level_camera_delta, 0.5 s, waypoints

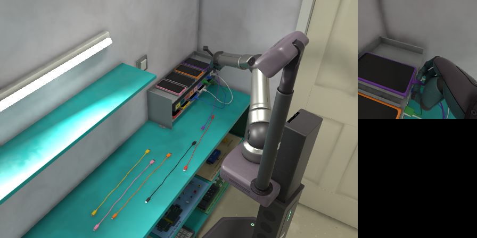R 203 1174 1881, -40 87 27, 54 -1 84, 1, tips 17 35 106, 18 58 108, 7 45 63, -10 43 56, -22 42 51. Base. Camera 2165, 1 64 77, 100 -1 0

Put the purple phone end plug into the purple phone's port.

R495501501501500499507t500495500i500505500m500500501r500500501l500500500 B500500501
